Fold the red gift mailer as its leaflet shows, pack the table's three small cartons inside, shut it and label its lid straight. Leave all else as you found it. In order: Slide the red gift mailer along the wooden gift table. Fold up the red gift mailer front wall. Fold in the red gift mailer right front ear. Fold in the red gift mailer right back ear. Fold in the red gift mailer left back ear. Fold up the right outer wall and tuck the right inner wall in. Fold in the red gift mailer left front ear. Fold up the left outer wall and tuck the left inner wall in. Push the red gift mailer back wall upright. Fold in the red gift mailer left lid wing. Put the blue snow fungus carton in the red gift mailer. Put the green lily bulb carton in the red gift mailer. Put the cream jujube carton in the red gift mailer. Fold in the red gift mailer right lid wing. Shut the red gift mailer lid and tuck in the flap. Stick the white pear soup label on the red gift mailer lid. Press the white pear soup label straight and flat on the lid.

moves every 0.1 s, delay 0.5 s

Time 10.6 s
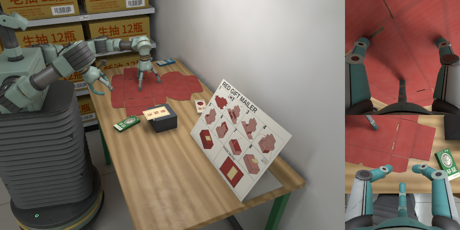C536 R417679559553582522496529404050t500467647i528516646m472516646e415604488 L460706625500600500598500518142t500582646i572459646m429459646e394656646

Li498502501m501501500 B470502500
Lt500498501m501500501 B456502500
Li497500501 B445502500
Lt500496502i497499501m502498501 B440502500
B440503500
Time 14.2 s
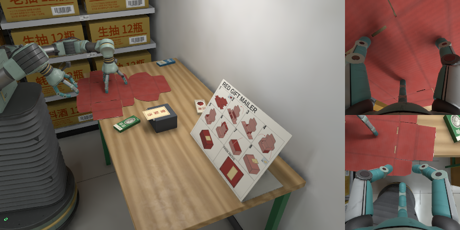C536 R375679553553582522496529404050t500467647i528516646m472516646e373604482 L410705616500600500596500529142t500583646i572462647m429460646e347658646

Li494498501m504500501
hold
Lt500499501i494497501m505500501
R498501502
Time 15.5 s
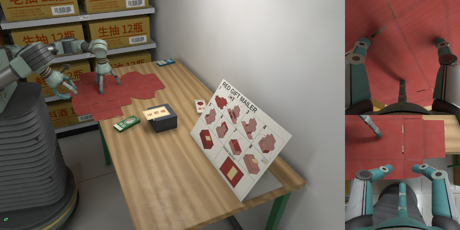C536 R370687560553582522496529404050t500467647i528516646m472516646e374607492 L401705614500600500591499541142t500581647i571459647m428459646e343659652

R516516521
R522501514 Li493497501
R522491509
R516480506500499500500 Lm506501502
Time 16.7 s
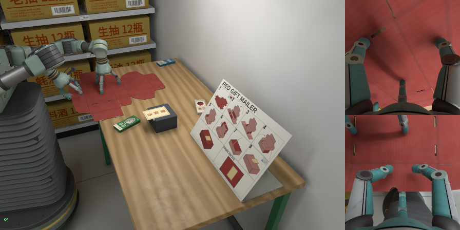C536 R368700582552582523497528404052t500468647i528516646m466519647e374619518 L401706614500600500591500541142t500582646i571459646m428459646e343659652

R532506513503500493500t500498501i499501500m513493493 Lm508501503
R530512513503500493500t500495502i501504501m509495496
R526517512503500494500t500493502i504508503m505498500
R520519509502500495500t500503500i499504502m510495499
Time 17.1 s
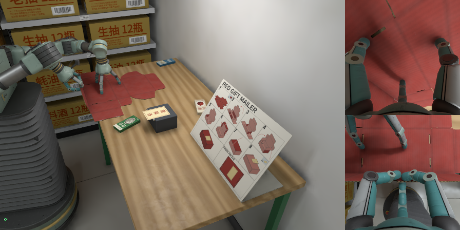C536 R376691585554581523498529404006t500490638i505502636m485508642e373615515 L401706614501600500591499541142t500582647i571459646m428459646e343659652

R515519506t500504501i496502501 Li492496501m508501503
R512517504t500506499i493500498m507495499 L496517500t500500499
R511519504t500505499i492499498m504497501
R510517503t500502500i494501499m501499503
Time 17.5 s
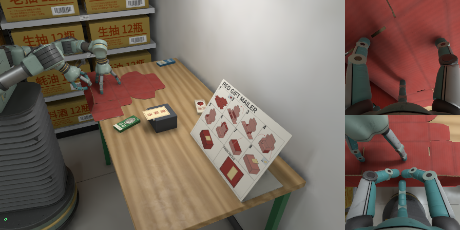C536 R385692589559577526499532405013t500484642i510501639m485509641e374617515 L401706614500600500591500541142t500582647i571459647m428459646e343659651

R501500500500500500500t500500501i497503500m498501504 L501500501500500500500
Ri495502499m499500504 Lm509499503
Rm498500504 Lt500499501i492496501
Rt500498501i499504501m494502505 L499501499t500499501
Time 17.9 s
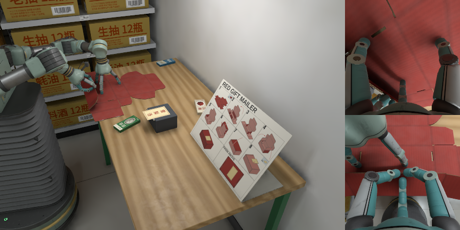C536 R389697591561575527501533406009t500486643i513503642m491505639e375621517 L401706614500600500591500541142t500582646i571459647m428459646e343659651

Li495499501
Ri498504500m495502504
R501508500t500501500i497502499m496501503 L496508498i497500501
R504515500500501500500i496501498m497500502 L493517497500500500500
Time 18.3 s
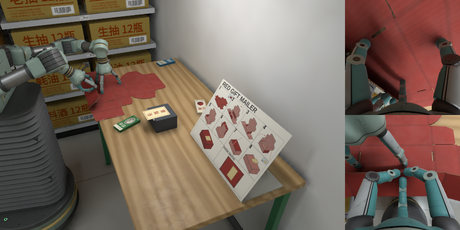C536 R389697591561574527501534406009t500486643i514503643m492505639e375622517 L401705615499600500591501541142t500583646i569458647m429460647e343659651

R506521501t500502499i494501498m498500502 L492520496i498500501m506499502
R508524501t500501499i495502499m496501503 L492520497500500500500i498500501
R508524502t500501500i496503501m494502505 Lm505496501
Lm504494500
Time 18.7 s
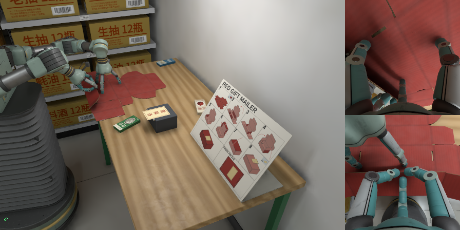C536 R390697592561574527501534406010t500484644i514504644m493505640e375621517 L402705615500600500591500542142t500582647i568457647m430460647e343659652

Rt500502500 Li496496501m503492500
R507518501 Li496495501m502491499
Rm492504507 Lm502491499
Rt500502500i494503500 Li496496501m501491499
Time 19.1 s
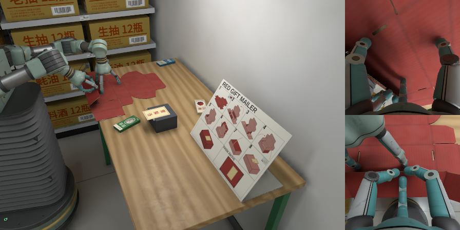C536 R390698592562573527501534406010t500484644i516503643m495504638e376623517 L401705614501600499591500542142t500582647i570461647m431463648e343659652

Ri494503499 Lm501491498
Rt500503499m492504506 Lt500501500m501490498
Li496495500m500490498
Lm500490498
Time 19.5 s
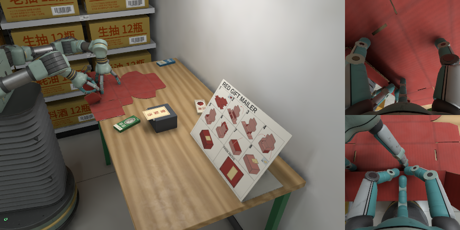C536 R391701592561574527500534406008t500484645i516503644m497502637e376626518 L401705614500600499591500542142t500581647i571460647m432462648e343659652

Lm500491498
hold
Lt500501499
Li496495500
hold
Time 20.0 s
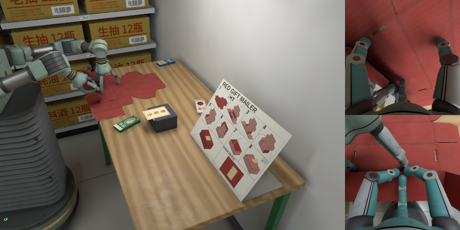C536 R391701592562574527501534406007t500484645i515503644m497501638e376626518 L401705614500600500591500542142t500582647i571460647m430460647e343659651

Li496494501m500491498
hold
Lm499491498
hold
Li496495500
Lm499492497
hold
R500506498
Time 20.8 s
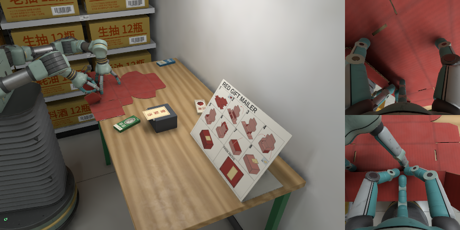C536 R391701592562574527501534406007t500484645i515503644m497502638e376626518 L401705614500600500591500542142t500582646i571459647m430459647e343659651

R496495497
R490484494499501501500
R482476491498501502500 Lt500500501
R475472488498500504500i496501500
R470475486497500505500t500500501i498502500m493504504 Lt500501500m500494499
R468481485497500506500t500493501i504506501m490506504 Lm500495500
R466489485497500507500t500489502i506510502m488507503
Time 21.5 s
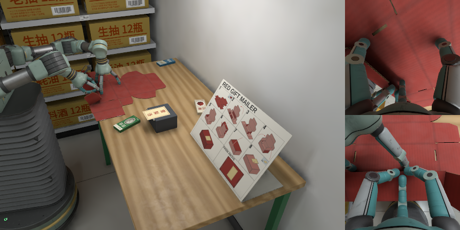C536 R391701592562574527501534406007t500484645i515503644m497502638e376625518 L401706614500600500591500542142t500582646i571459646m429458646e343659651

R469497485497501507500t500489501i506512502 Lt500502500
R478500489t500494501i505511502 Li497496501m500496499
Rt500498500i504509501
R495503496i504509502 Lt500501499i497496501m500496499
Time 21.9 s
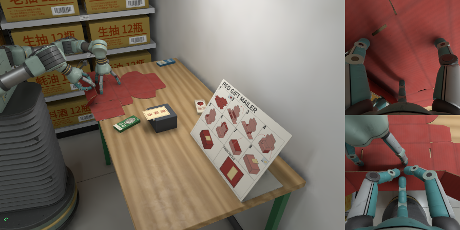C536 R386693590560576526499533405012t500485645i516502645m490506643e374618516 L401706614501600501591499542142t500581647i571458646m429457645e343659652

Ri504510502 Lt500501499i497496501
Ri503510503
Rt500498500i505512503m498502500
R502499495501504505500t500497500i505512503 Li497496500m500497500
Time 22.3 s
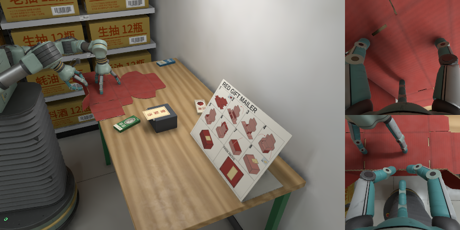C536 R376690586555580524498530405033t500474646i522506645m479512646e373614515 L401706614501600500591499542142t500582647i571458646m429458647e343659652

R505493490504508510500t500496501i505513503m497502500
R509488485507513515500t500495500i505514502m497502500
R511486482508515517500t500497500i503513501
R512486480508516518500t500496500i504510500m496502500
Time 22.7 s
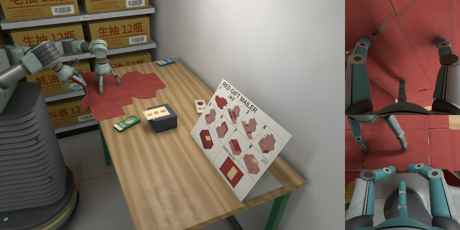C536 R375690585555580523497530405035t500474646i524508645m478512646e373614515 L401706614500600501591500542142t500582647i571459647m429458646e343659651

R513486480508517518500t500498500i501499499 Li497497499m500497499
R514488479509517518500t500496500i501495499m495502500
R515490478509517518500i500493499 Lm500498499
R515493476509516518500t500495500i502497499m496502500 Li497497501
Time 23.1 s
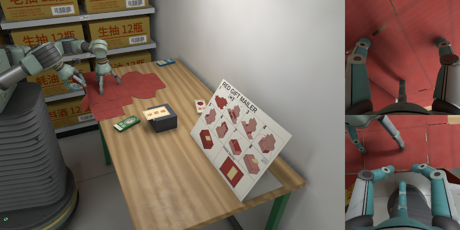C536 R376688583550584522489532406045t500470647i528517647m475515646e375615510 L401706614500600500591500541142t500582647i571459647m429458647e343659651

R516495475508516518500t500498500i501498500 Lm501498500
R516497475508516518500t500495500i503501500m496503500 Lt500499500
R516498475508516518500t500498500i502501500m498501500
R516500475509517518500t500495500i504503500m495503500
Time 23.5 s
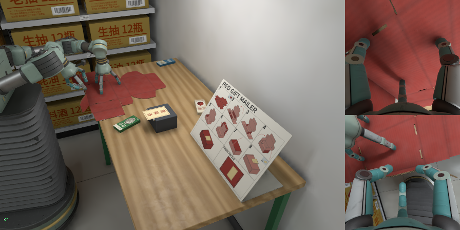C536 R380684577537590522465536413054t500467646i531522647m471517646e379618498 L401706614500600500591500541142t500583646i571459646m429458646e343659652

R515501474509517518500t500498500i502501500m498501500 Li497497501
R515504474508517518500t500494500i505503500m495503500
R515505475508516518500t500498500i502501500m498501500 Lm501499500
R514506476508516518500t500494500i506503500m495503500 Lt500498501
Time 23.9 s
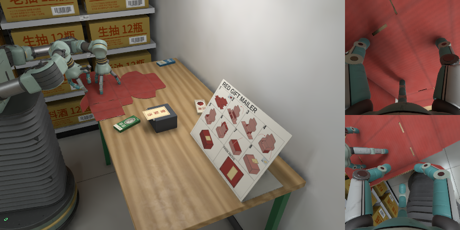C536 R384682569523594526444534425059t500462646i533519647m467519646e382624485 L401706614500600500591500542142t500583646i571459646m429458646e343659652

R513507477509516518500t500499500i502501500m498501500
R512508478508516518500t500494500i506503500m494503500 Li496497502m501499501
R511510480508516518500t500498500i501501500m498501500
R509510481508516517500t500493500i506503500m494503500
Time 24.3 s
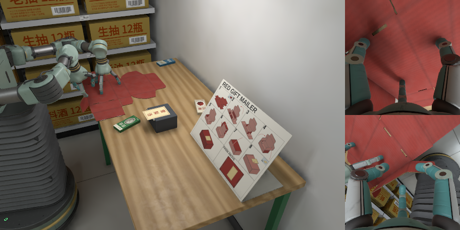C536 R389683561509594532425528440067t500458646i536521646m464521646e384632473 L401706614500600500591500542142t500583646i571459646m429458646e343659652

R508512483508517517500t500499500i501501500m499501500 Lt500498501m501500501
R506512485509517517500t500494500i506503500m494504500
R505513487509517518500t500499500i502501500m499501500 Li496497500
R503514489509516518500t500493500i506504500m494504500 Lm501500500
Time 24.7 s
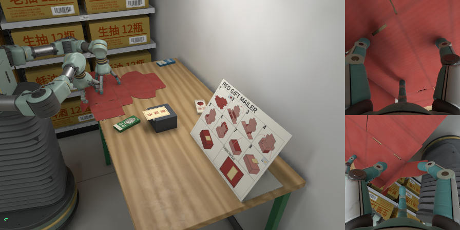C536 R392685555498592539413517455075t500454646i540523646m461523646e383641462 L401706614500600500591500542142t500583646i571459646m429458646e343659652

R501514492508516518500t500499500i501501500m499501500 Lt500497501i495498500
R499515495508516518500t500493500i506504500m494503500
R496515498508516518500t500499500i501501500m498501500
R494515502508516518500t500494500i505503500m495503500
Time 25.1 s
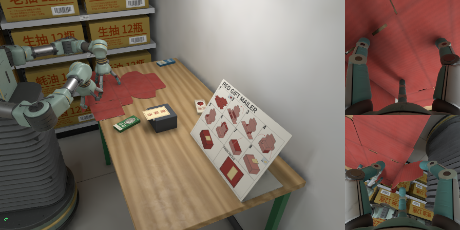C536 R395688548488586550403501475085t500449647i544525647m456525647e381649454 L401706614500600500591500542142t500583646i572459647m429458647e343659652

R491515506508516517500 Lt500497502
R488511518506512513500 Li494498502
R487507531
R501502535502503503500 Lt500496501i494498503m501500501
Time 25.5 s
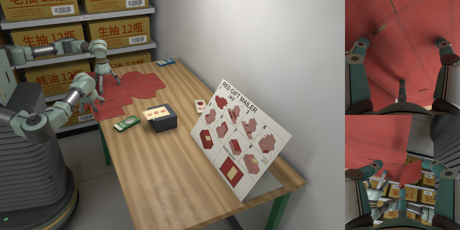C536 R396693546481578560402483491095t500444647i548528647m452528647e378659447 L401706614500600500591500541142t500583646i572458646m429459646e343659652

R523500529
R542499521500500500500 Li493499503
R552499518500498500500 Lm501501501
R543499523500493500500
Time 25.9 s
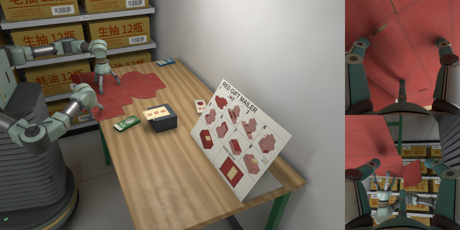C536 R394697546479569569406467505104t500439647i552530647m448530647e375668444 L401706614501600500591500541142t500583646i572459646m429459646e342659652

R526499531500488500500t500501500i499499500
R505499541500487499500i499498500
R490500548500491499500t500501500i498497500m501499500
R482500550t500501500
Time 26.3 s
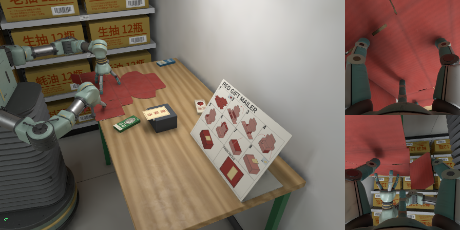C536 R398698556479567571408462508106t500439647i553531647m448530647e379669453 L401706614500600500591500541142t500582646i572458647m429458647e343659652

R480501547t500501500 Li493500502
R481501540t500503500i494499500m504498500 Lm502501500
R484502533t500507500i489496500m509495500 Li493500501
R488502525t500501500i499502500m500500499
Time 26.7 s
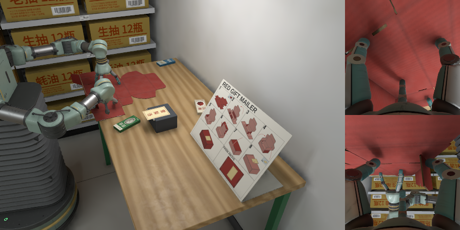C536 R408698565471567569408462498106t500439647i553531646m448530647e384666468 L401706614500600500591500541142t500582646i572458647m429459647e343659652

R492501518t500498500i502504501m498501500 Lt500496502m502501501
R495500511i506506501
Ri504505500 Li492500503
Rm499501500 Lt500495502m503501502
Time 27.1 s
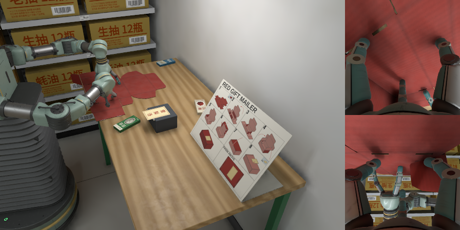C536 R403698579469567567407463494102t500441647i552527646m449530647e385666480 L401706614500600500591500541142t500582646i571458647m429459647e343659652

Li492501504
hold
hold
hold
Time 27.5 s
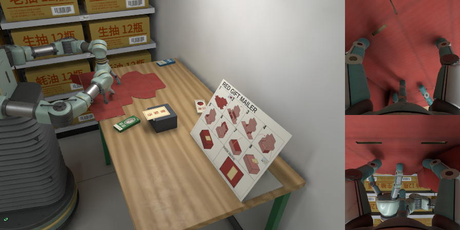C536 R399699586469567568407463495100t500441647i551528647m450529647e385667485 L401706614501600500591499541142t500583647i572458645m428459646e343659652

hold
Ri500501500 L496519500i491501503
R500500501
Ri500500499 Lt500496501
Li491502503m503502502
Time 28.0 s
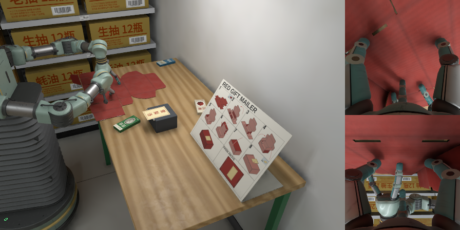C536 R399699587469567568407463495103t500441647i552531647m449530647e385667485 L401706614500600500591500541142t500582647i572458646m429459646e343659652

hold
R500500500 Lm504502502
Ri500500501
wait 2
Ri500499500
Lt500495502
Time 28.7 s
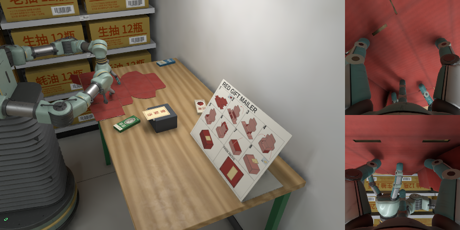C536 R399699587469567568407463495102t500441647i552530646m449530647e385667485 L401706614500600500591500541142t500582646i571458646m429459647e343659652

Li490503504
hold
Ri500501500
hold
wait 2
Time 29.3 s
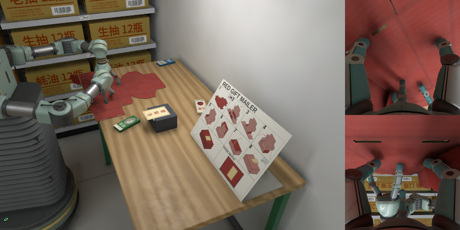C536 R399699587469567568407463495102t500441647i551529647m449530647e385667485 L401706614500600500591500541142t500582646i572458646m429459647e343659652

Li489503504
R501499498i501502500 Lm504502501
R504498492
R508497482t500501500i500501500m500499500
R514495469
R518494458m501499500 Li489504504m505502502
R521494452t500507500i491495500m510495500 Lt500494502
R520495454t500516499i480488498m520489498
R514496468t500523497i471483495m528484495 Lt500494503i488504504m505503503
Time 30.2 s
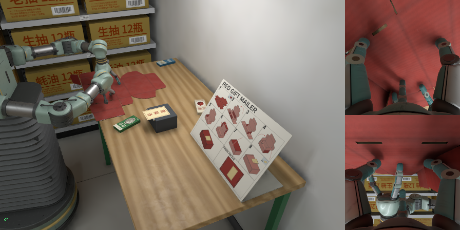C536 R400699585469567568407463495102t500441647i551530647m449530647e385667484 L401706614500600500591500541142t500582646i572459646m429459646e343659652

Rt500497500i505502500m495503500
hold
hold
Ri508505500 Lt500494502
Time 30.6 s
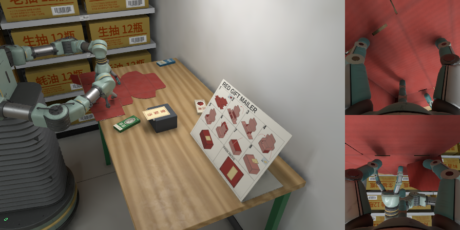C536 R406697573469567568407463495093t500445647i547528647m454527647e385666476 L401706614500600500591500541142t500582646i572459646m429459646e343659652

hold
Rt500501500i499500500m499500500
R492499496499505503500t500501500i499500500m501500500 Li487504505
R483497491498511507500t500502500i498499500m502499500 Lm506502503
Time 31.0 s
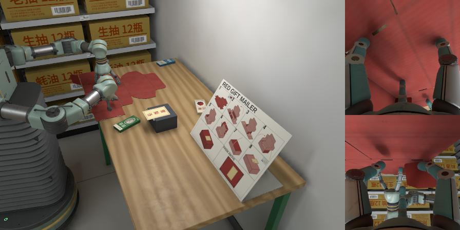C536 R408696567469567568407463495085t500448647i543525647m457525647e385664471 L401706614500600500591500541142t500582647i572459646m429459646e343659652

R475496486497517511500t500503500i496498500m505497500 Lt500495502
R471494485497519513500t500501500i499499500m502499500
R470494486498520513500t500504500i495497500m505497500 Lt500495501m506503502
R471494488498520513500t500501500i499499500m501499500
R472494489498520513500t500503500i496498500m504497500
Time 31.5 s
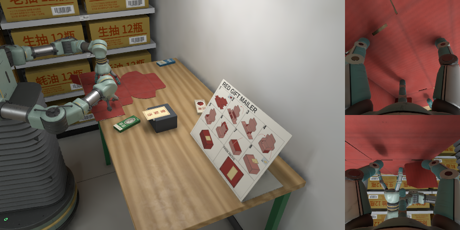C536 R408696566469567568408462495093t500446647i547527647m453527646e384664470 L401706614500600500591500541142t500582647i572459646m429459646e343659652

R474494491497520514500i499500500m501500500 Li486504504
R476494493497520514500t500503500i496498500m504498500 Lt500495502
R478494495497520514500i499499500m501500500
R479495497497520513500t500503500i496497500m504497500
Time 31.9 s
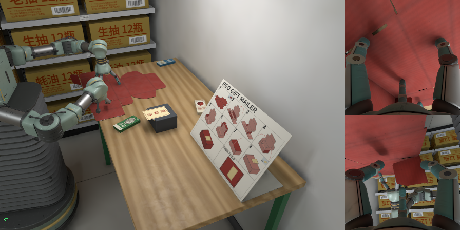C536 R400695562475565571414451514087t500448647i544526647m456526646e382667459 L401706614500600500591500542142t500582647i572459647m429459647e343659652

R480495499497520513500i500499500m500499500 Li486505505
R482495502497520513500
R484494504497521514500t500502500i499500500m501500500
R486494507497521514500t500503500i495498500m505498500 Li485505505
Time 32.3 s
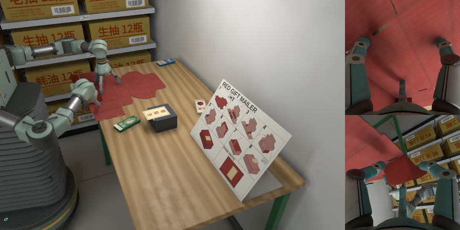C536 R392693559482564574427441534081t500451647i542524647m459524646e378668450 L401706614500600500591500541142t500583646i572459646m429459646e343659652

R488494510497521514500t500502500i498499500m502500500
R490495513497520513500t500504499i496497499m504498499
R492495516497520513500t500502500i499500500m500499500 Lt500494502
R494495519498520513500
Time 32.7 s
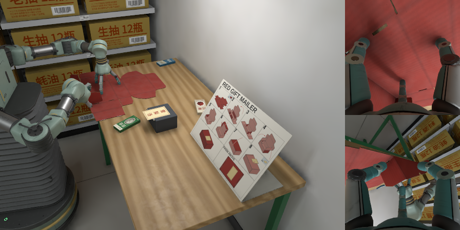C536 R387692558489565575442434548075t500453647i540522647m461522647e377668447 L400706614500600500591500541142t500583646i572459646m429459646e343659652

R496495522498520513500t500501500i500500501m500500501 Lt500494503
R499495524497520513500t500503500i496497500m504498500e510507533 Li484505505m507503503
R501495526497519512500t500501500i500499500m501500500e508524542
R506496523498514509500e505529540 Lt500494502
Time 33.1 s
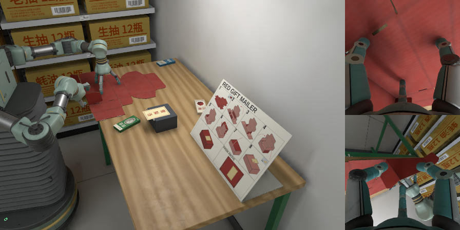C536 R382690560497566575468429562070t500456646i537521647m463521646e378667448 L400706614500600500591500541142t500583646i572459646m429459646e343659652

R510497517e502525530
R514497511e500517519 Li484505506
R514497508e500510513
R510498505500501500500e500506509
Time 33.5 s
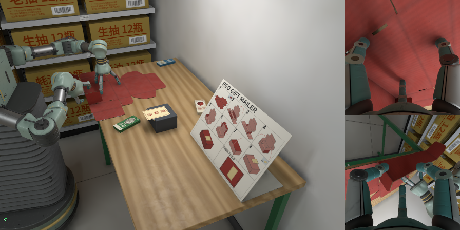C536 R381689565503568573490427568068t500458646i536521647m464521647e381667456 L400706614500600500591500541142t500583647i572459646m429459646e343659652

R504499502
R495500498 Lt500495502i483505505
R488501495e497507498
R487502495e497508498
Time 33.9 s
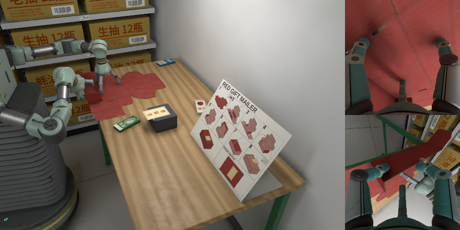C536 R383688572507570571507429570066t500459646i536520647m465520647e382674467 L401706614500600500591500541142t500582647i572459646m428459646e343659652

R491501497e498507499
Re499504500 Lm508502504
hold
hold
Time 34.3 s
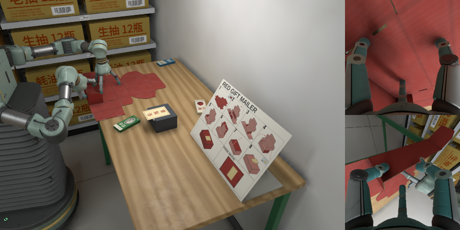C536 R385687573507570571507429570066t500458646i536520647m465520647e382676468 L401706614500600500591500541142t500582647i571459647m429459646e343659652

R504495485500497498500 L489506494
R512492471500494496500 L481494486t500496501
R528491463499491494500 L468488474m508501502
R543494465499490494500 L459486466500501499500
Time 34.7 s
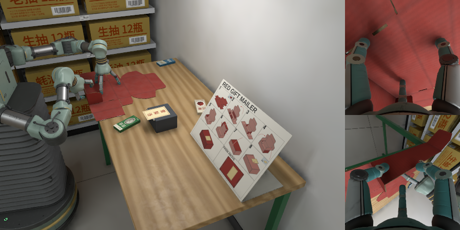C536 R382688571507570571507429570066t500459646i536520647m465520647e381678468 L400706614500600500591500541142t500582647i571459647m428459647e343659652

R555497474500490494500 L459492466t500499500i493502501m503500500
R562501482500491495500 L466502472t500503499i508498497m495498497
R565505490500492495500 L479510483i514496496m493498497
R567508495500493495500 L490512491i514496496
